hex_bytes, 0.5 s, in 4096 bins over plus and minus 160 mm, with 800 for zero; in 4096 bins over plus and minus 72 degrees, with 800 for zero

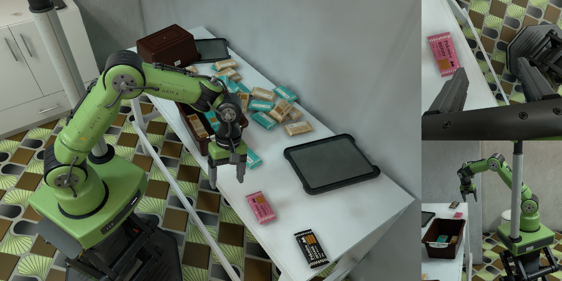R 40 737 518, -1 96 -28, -95 -10 -31, 72. Camera 1719, 0 74 67, 100 1 0

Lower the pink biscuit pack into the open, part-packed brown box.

84B3B8BE585786C80A3BE
